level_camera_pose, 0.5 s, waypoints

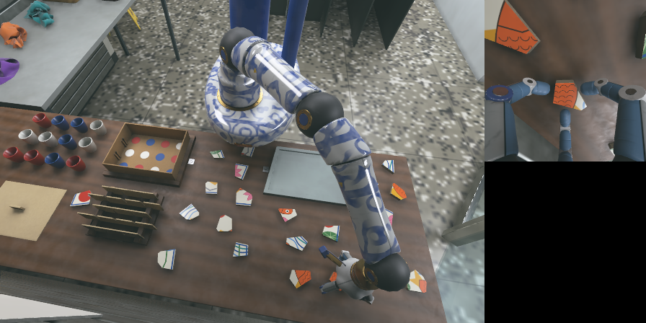R 271 742 63, -1 100 0, 95 1 33, 51, tips 0 -34 135, 29 17 134, -29 16 135. Base. Camera 753, 0 85 53, 100 0 0
R568686266499600500595501533051t500500500i500500500m500500500 B500500500

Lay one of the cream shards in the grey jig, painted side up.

R568688266499600500595501532050
